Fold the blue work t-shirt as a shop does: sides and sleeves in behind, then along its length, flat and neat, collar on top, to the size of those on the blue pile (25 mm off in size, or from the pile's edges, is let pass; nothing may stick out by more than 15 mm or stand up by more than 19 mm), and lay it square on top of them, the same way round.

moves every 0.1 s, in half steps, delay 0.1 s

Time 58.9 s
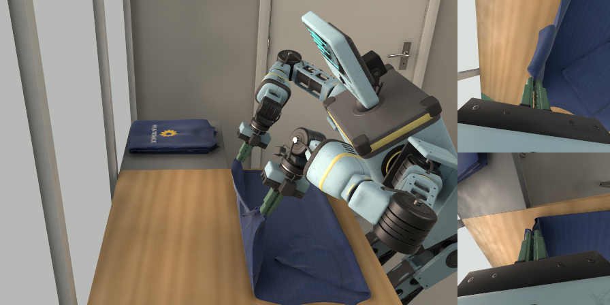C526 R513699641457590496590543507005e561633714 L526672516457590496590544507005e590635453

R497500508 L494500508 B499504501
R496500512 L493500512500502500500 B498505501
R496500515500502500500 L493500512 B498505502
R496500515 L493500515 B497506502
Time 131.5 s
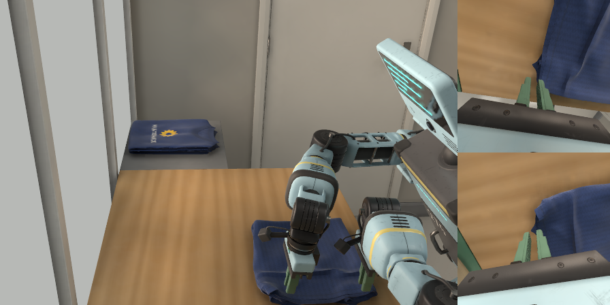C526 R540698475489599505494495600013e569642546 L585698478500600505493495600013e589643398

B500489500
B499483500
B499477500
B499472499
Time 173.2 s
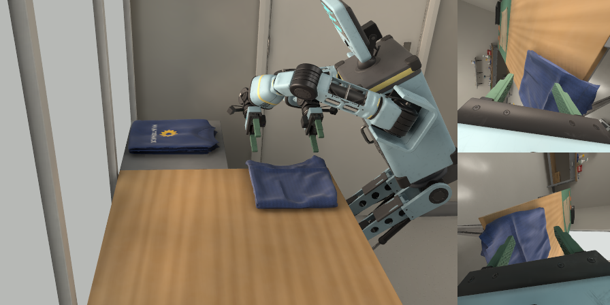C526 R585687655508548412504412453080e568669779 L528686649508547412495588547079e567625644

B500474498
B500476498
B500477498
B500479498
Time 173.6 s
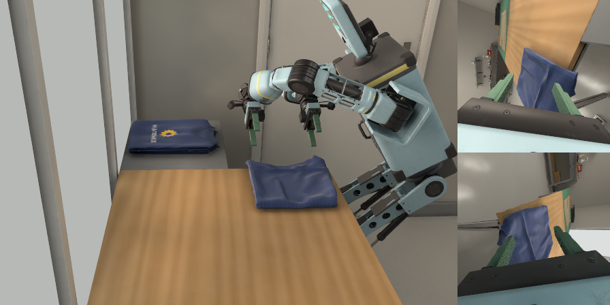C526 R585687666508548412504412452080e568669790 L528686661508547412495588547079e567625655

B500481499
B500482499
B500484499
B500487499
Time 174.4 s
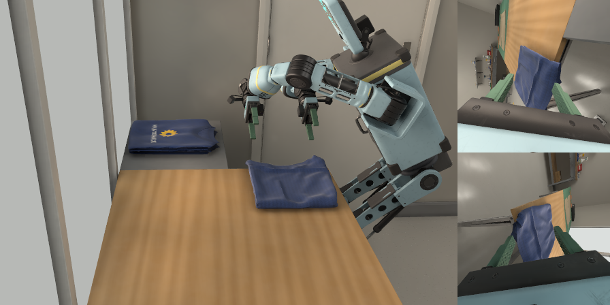C526 R585687679507548412503412453080e569669803 L528686674507547412496588547079e567625668

B500497500
hold
hold
hold
R499508502497500500500 L498510503497500500500
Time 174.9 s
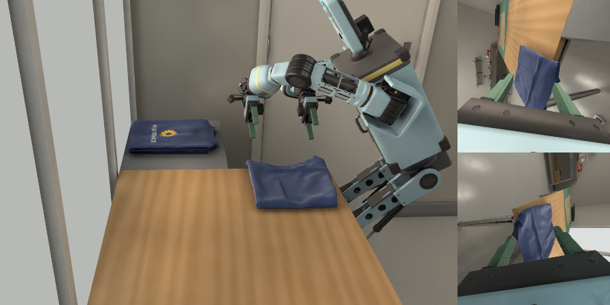C526 R585687680507548412503412452080e569669804 L528686675507547412496588547079e567625669

R495516504494500501500 L494520508496502499500
R491526506493502500500 L490530510491502498500
R491534506488502499500 L488536509488502499500
R490540503486502499500 L490546507486502499500e498548539
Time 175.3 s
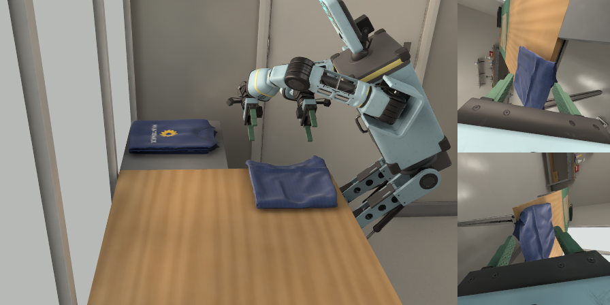C526 R584692681506544410503410457080e572676807 L527691677507543410497590543079e565632674

R492542501484502501500 L489548504486502499500e501548538
R495546496484502501500e523548510 L493550500486502499500e501550531
R499548492486502499500e522544501 L498550493487502500500e500550520
R499544484488500499500e519540492 L499546484490502500500e498542509
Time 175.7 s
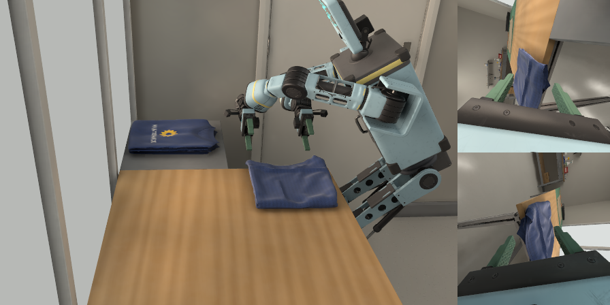C526 R582701680505533406502406467080e577686809 L525701677506533406498595533079e565643681

R501538478490500500500e515536484 L501540478490502500500e499534502
R501530478493500500500e509528482 L501530478493500500500
R502522484496500499500e507522485 L502520484496500499500
R502510491e503512492 L500508490
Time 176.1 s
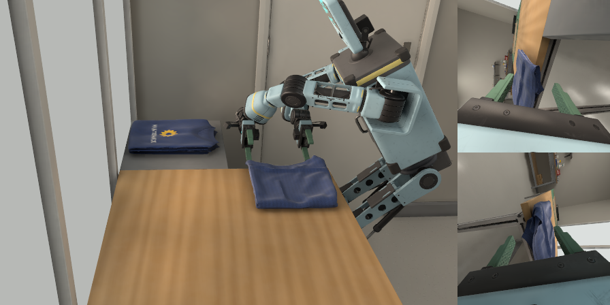C526 R582709676506526404502404474080e579693806 L525709673506527404498596526079e565649681

Re502504497
L500500500
hold
hold
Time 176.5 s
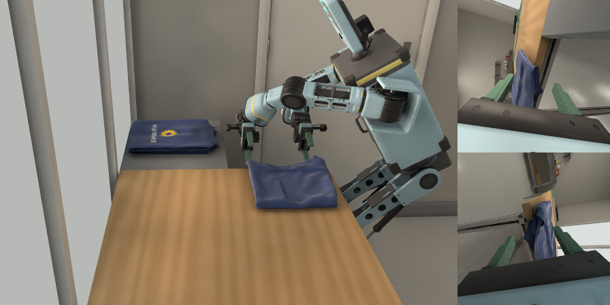C526 R583710675506526404501403474080e579693806 L525710672506526404499597526079e565649681

hold
hold
L500500503
hold
L500500500
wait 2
R499500494 L499500494
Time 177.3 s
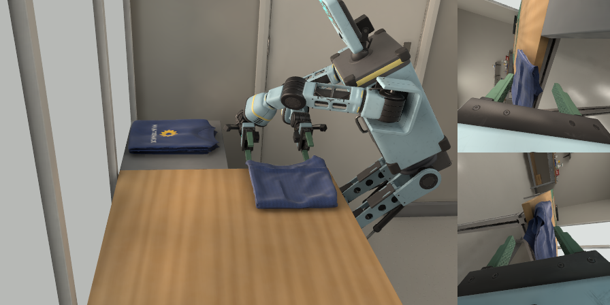C526 R583710675506526404501403474080e579693806 L525710672506526404499597526079e565649681

R500500490 L500500487500500500496
R501502486 L500500480
R501502483500500500497 L499502474500500500497
R500502480 L499502472
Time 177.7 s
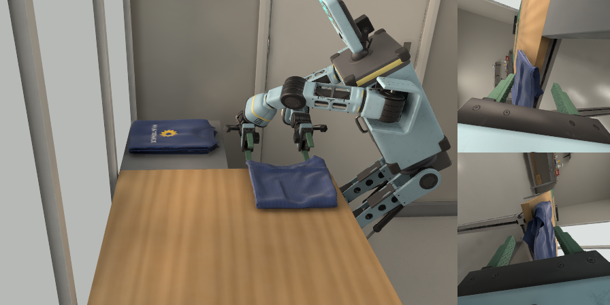C526 R583710673506526404501403474080e579695803 L525710669505526404499597526072e564648678

R500504477 L500502470500500500496
R500504480 L500502470
R500504480500502500497e499508482 L500504470
R499506482e499506482 L500504470
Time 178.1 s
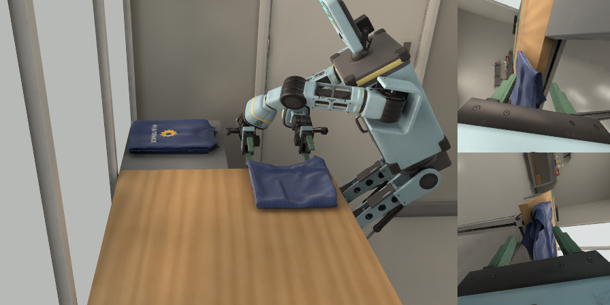C526 R583711668506526404501403474074e579696798 L525710662505526404499597526068e563646672

R501506483500500500500e501506483 L500504470500500500493
R501508483 L500502470
R502512484500500500496 L501504473500500500496
R502520491 L499502482
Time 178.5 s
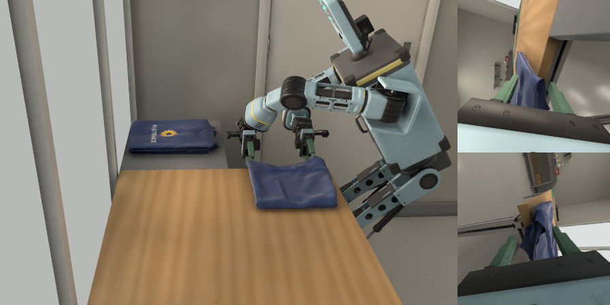C526 R583712664505526404501403474070e580698794 L525711656505526404499597526057e562645668

R500524497 L500502493
R500520500 L501502498
R500516500
hold
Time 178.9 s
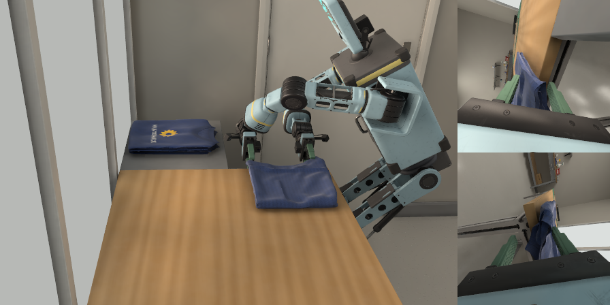C526 R583717663505526404501403474070e581699794 L525712654505526404499597526057e562645667

hold
R500500500
hold
hold
L500500500500500500483
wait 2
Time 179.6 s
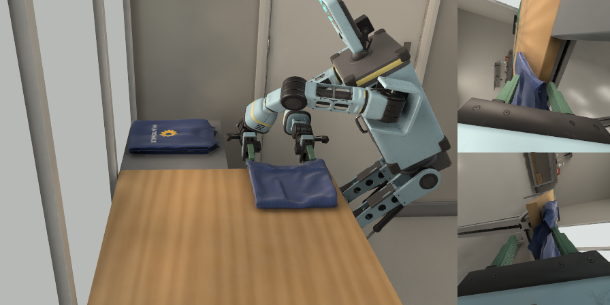C526 R583718663505526404501403474070e581700794 L525712654505526404499597526050e562645667

hold
L500500500500500500485
hold
L500500500500500500497
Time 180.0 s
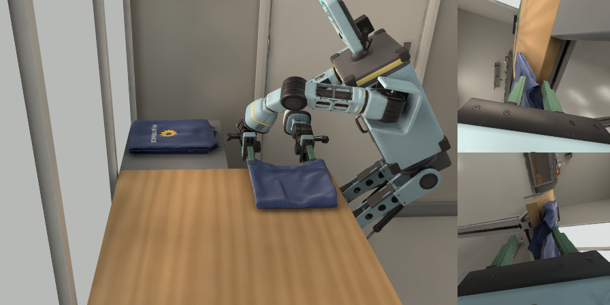C526 R583718663505526404501403474070e581700794 L525712654505526404499597526025e562645667

L500500500500500500490
L500500500500500500490
L500500500500500500494
hold
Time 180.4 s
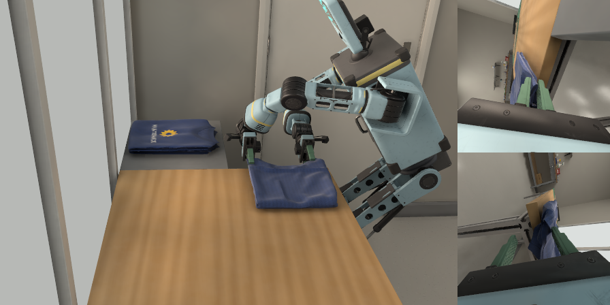C526 R583718663505526404501403474070e581700794 L525712654505526404499597526010e562645667

hold
L500500500500500500495
L500500500500500500495
hold
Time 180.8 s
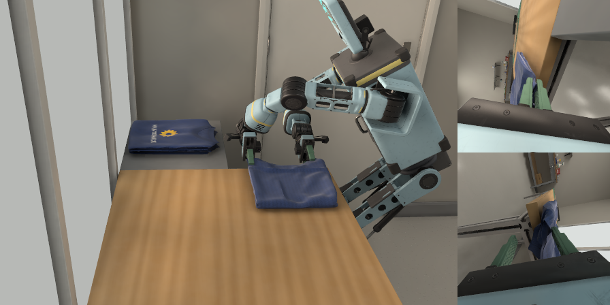C526 R583718663505526404501403474070e581700794 L525712654505526404498597526007e562645667

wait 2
R500502500
R500504497
R501506496
R501506496
R500504493
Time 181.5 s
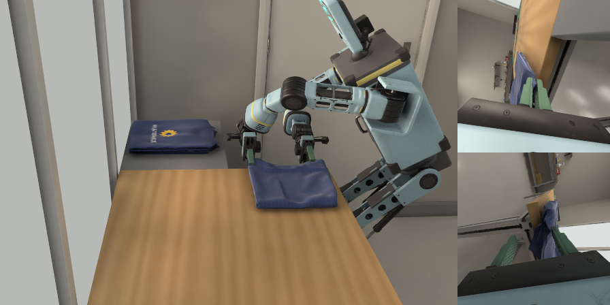C526 R583719663505526404501403474070e581700793 L525712654505526404498597526007e562645667

R500502490499498502500
R500502490
R500502490500500500500
R500500490
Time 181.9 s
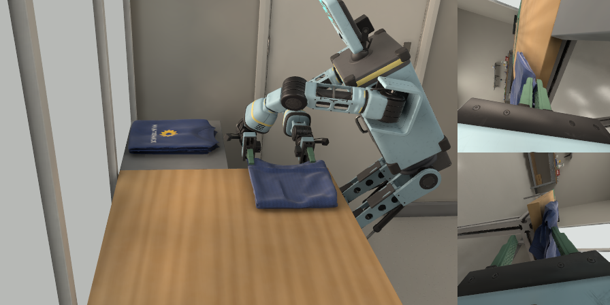C526 R583719661506525403502403475070e581700791 L525712654505526404498597526007e562645667

R499500492
R499500492
R499500494
R500500497
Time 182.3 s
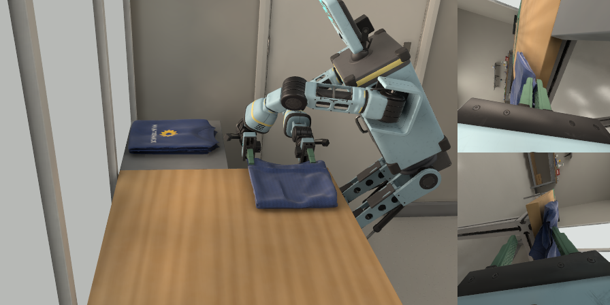C526 R583719659506525403502403475070e581700789 L525712654505526404498597526007e562645667

hold
hold
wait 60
R498500499500500500497
R497500498
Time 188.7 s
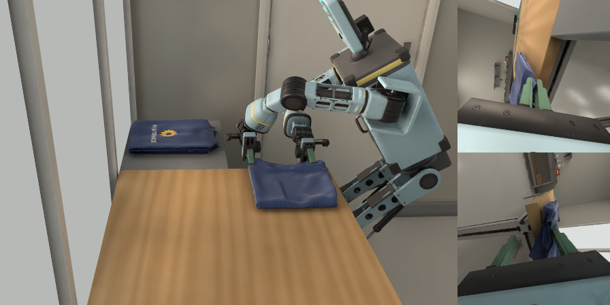C526 R583719659506525403502403475067e580700789 L525712654505526404498597526007e562645667

R495500496502500501496
R494498495503500500489
R494496495
R495496496501502498491e495492496
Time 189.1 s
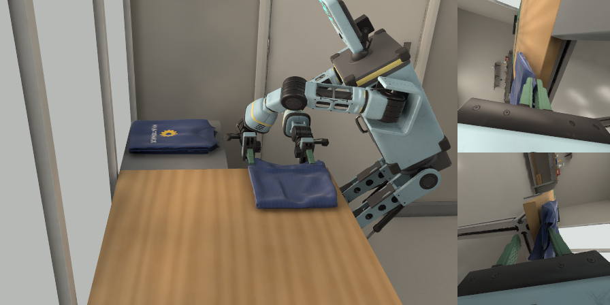C526 R582718658506526404502403474056e579699788 L525712654505526404498597526007e562645667

R496494495e495494496
R497496498502500501492e498496496
R498494496
R498494496502500501491
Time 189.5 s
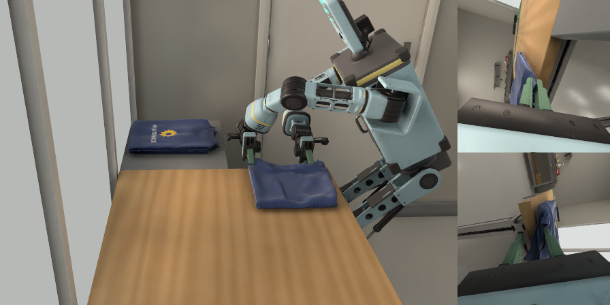C526 R582716657506526404502403474040e579697787 L525712654505526404498597526007e562645667

R498492496
R497496498501500498491
R500492497
R500494497502502501490
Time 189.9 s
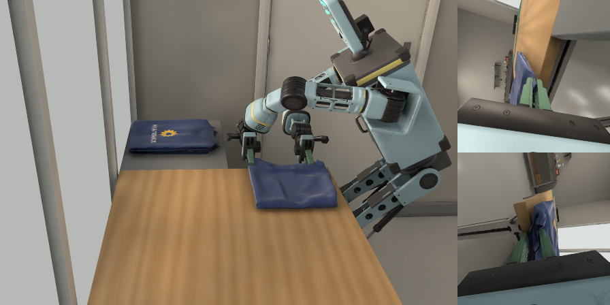C526 R582714657506526404501403474023e578697787 L526712654505526404498597526007e562645667

R500494497502502501490
R498496499502500501497
R500496497
R500496497500500500500
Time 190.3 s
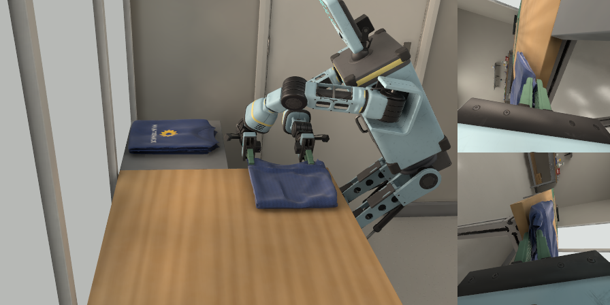C526 R582713656505526404502404474012e578697787 L525712654505526404498597526007e562645667

hold
hold
R500496497500500500494
R500496497500500500494
hold
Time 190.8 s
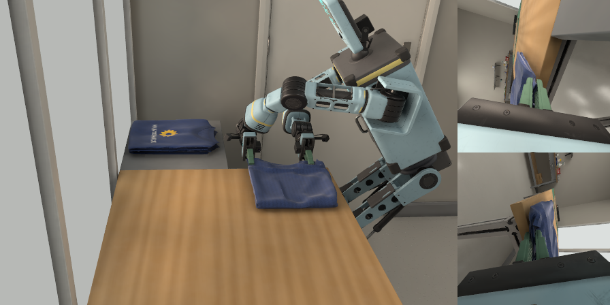C526 R582712656506526404502404474008e578696786 L525712654505526404498597526007e562645667

hold
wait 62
R500496503503500500500 L499494502503500500500
R500488507504500501500 L498486503506500499500
R500476510506500499500 L496474505507498500500
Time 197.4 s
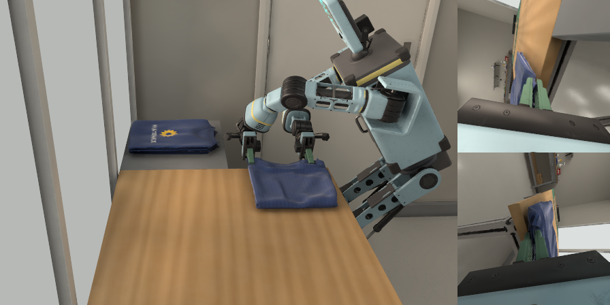C526 R582711657506528404502404472008e578696787 L525710654505528404499596528007e562643666

R501464508507500500500e486480505 L498468506507498500500
R502464507512500501500e481470498 L499466504512500501500
R502470504516500499500e479462491 L500470503517500501500
R500466503517500501500e476454489 L498468503520500500500
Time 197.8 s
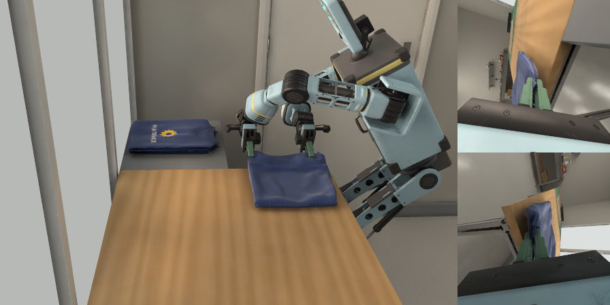C526 R582704659505536407502407464008e574690787 L525703655506536407498593536007e563635662

R500462503520500500500 L498464503520500500500
R499460502520500500500 L499460502519500502500
R499456502517500501500 L500456503517500501500
R500454503517500501500 L500454503517500501500
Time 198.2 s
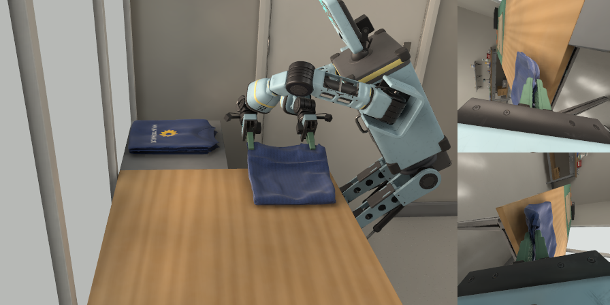C526 R582695659505549413503413451008e569678783 L525694656505549413497587549007e565625655

R500456503517500501500e482436481 L499454502517500501500
R502458501514500501500e485438481 L499458502514500501500
R500462500514500501500 L499462502513500500500
R500468500510500500500 L499468502510500500500
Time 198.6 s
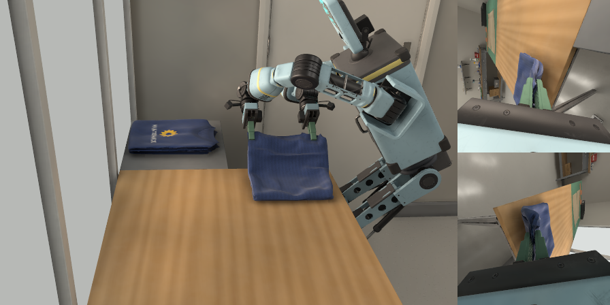C526 R582686659504559419503419441008e566666779 L524685656504559419497581559007e569618650

R499476502507500500500 L500476500507498500500
R499488502 L500488500
hold
hold
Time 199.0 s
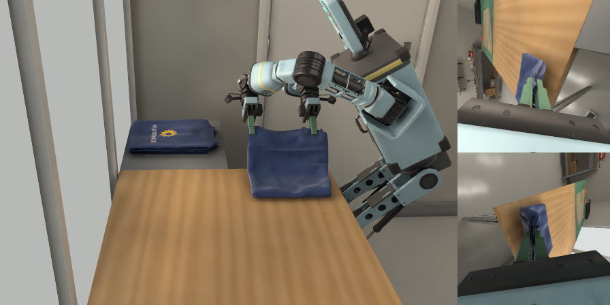C526 R582682659504561421503421439008e565662778 L524682656505561421496579561007e570616648

hold
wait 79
Re498482503
Re496470505
Re496462505
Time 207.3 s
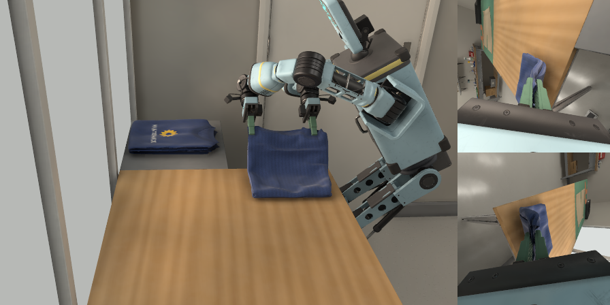C526 R582682659504561421503421439008e565659778 L524682656505561421496579561007e570616648

R499498502503500500500e497460500 L499498502503502500500
R499490504507498500500e498464499 L499490502507500500500
R499480504510498500500e499464494 L500482503510498500500
R500472507514498501500 L499472504514496501500
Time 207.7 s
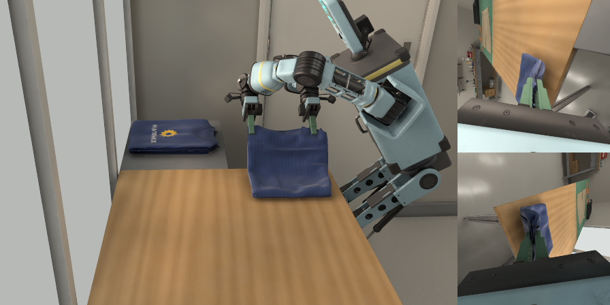C526 R582681660505564423504423436008e564651778 L524680656505564423496577564007e570615646

R499464512519496502500 L498464506519496502500
R496458515522494501500 L498458506522496501500
R498456516523494503500 L498458506523496503500
R497452518523494503500 L498454506523496503500
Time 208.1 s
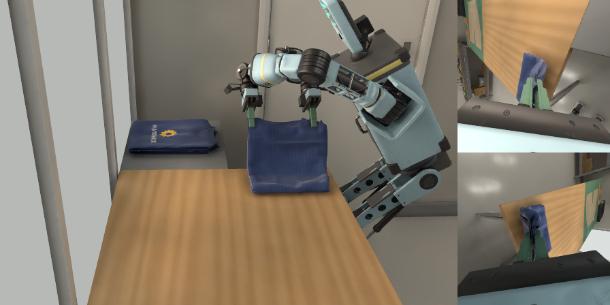C526 R581673663506574433507433426008e565640775 L524672658506574433493567574007e574611641

R497450518523496503500 L498452506523494503500e519476479
R495450519524496501500 L500452507522494501500
R497450520523494503500 L500450507522496501500
R498450519520492503500 L498450506522494501500
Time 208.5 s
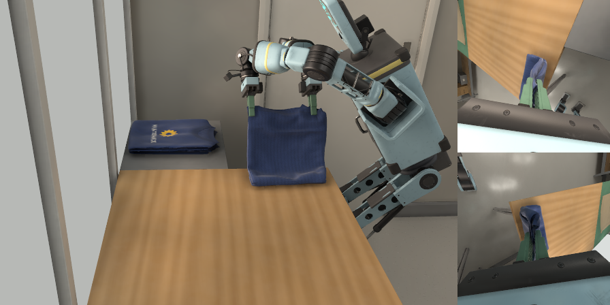C526 R581661667507585448512447416008e568629770 L524662659507585447489553584007e577606636

R495448519520492503500 L498448506520492503500
R495448519519492505500 L500448507519490505500
R497446520518492503500 L501448506518490503500
R496448522518492503500 L499448504515492504500e513482500
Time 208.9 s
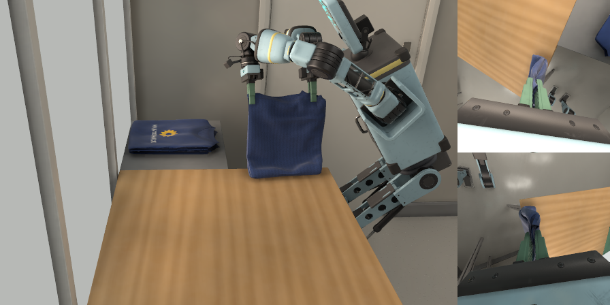C526 R580650671507592461518460410008e572620766 L523650661507592461482539590007e580604634

R493448522516492505500 L498448506516492505500e513482500
R493448525518490503500 L500448507518490503500e510486500
R495450526519490505500 L500448507518490503500
R494454531519490505500e529454489 L498454509519490505500
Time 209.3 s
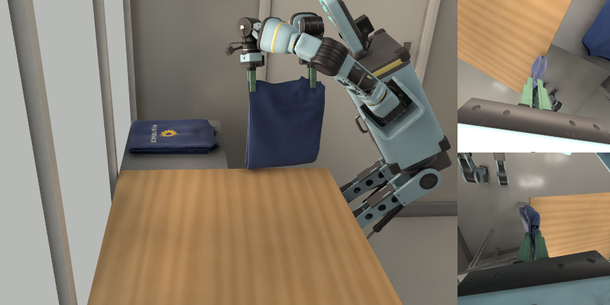C526 R579638677507596474526473407008e577612763 L523638662507596474475527593007e583600634

R492458534519490505500e531452496 L498460509519488505500
R489464537514484505500e519468505 L500466510514484505500
R490472540509480504500 L500472510509480504500
R485474546509480504500 L500474513508478503500
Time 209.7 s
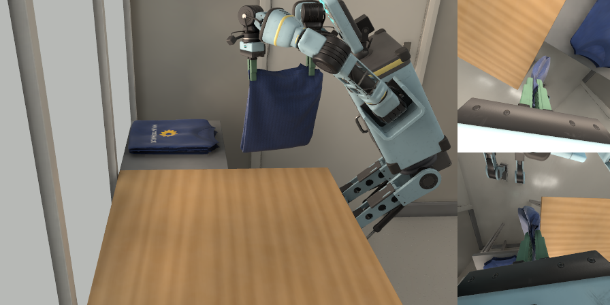C526 R577629685505599486539486409008e581605764 L523629664505599487462514591006e584599634

R482476549509478504500 L502476514506478505500
R484478551509478504500 L503478512506480505500
R483480552506480505500 L503480512509480504500
R480484553506480505500 L502482514509480504500
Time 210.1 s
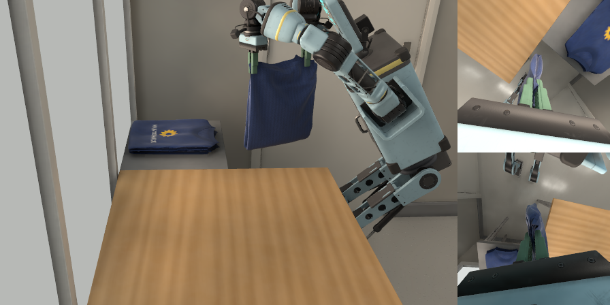C526 R573625695504600493551492415008e580603769 L523625667504600492449509586006e584597635

R479486554508480503500 L502484514506480505500
R479486554509480504500 L503486515506478505500
R478488551509478504500 L506488515508478503500
R478490546508478506500e507488530 L506492512508478506500
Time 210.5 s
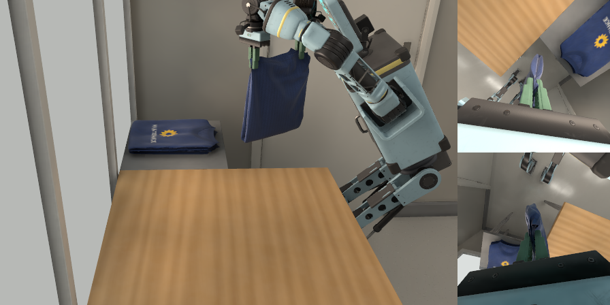C526 R568621707501600498564498423008e580603776 L524621670501600498436502577006e586596635

R477492543507478508500e511482531 L504494511507478508500
R478494541507480508500e511486531 L506494512507480508500
R476496542507480508500e507490530 L505494514506480509500
R472496539506480509500e505492529 L505496514506478509500e505502481
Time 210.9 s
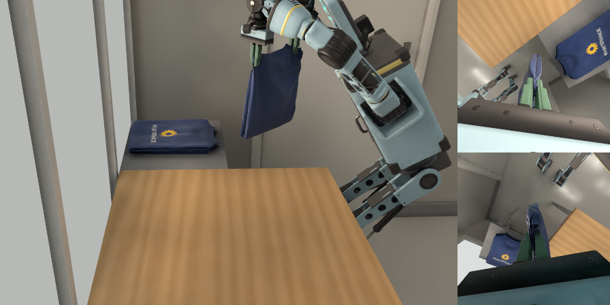C526 R563620716495600503576505435008e582600783 L525620673495600503424495565006e588594632

R471496538506478509500e504496528 L506496512506478509500e501508478
R468496538506478509500e504498528 L506498512506480509500e503506482
R469496537507480510500e503500525 L506496512506480509500e507502485
R469496537507480510500e502502524 L505496514506480509500e504502485
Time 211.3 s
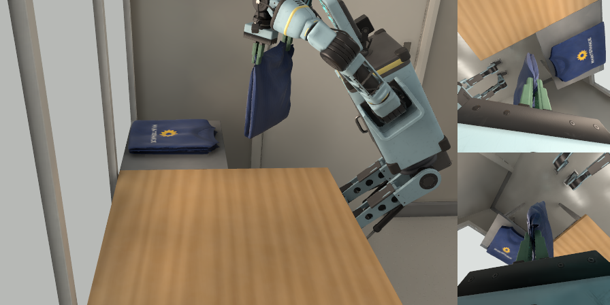C526 R556619725488599505585513448007e582600789 L526619676488599505416487552006e589596628

R466496534507478508500e500504523 L505496514507478510500e504502485
R466498532507478508500 L503498512507478508500e504502488
R463498529506480509500 L503496512507480508500e504502491
R462496526504480511500 L501496511506480509500e504502491
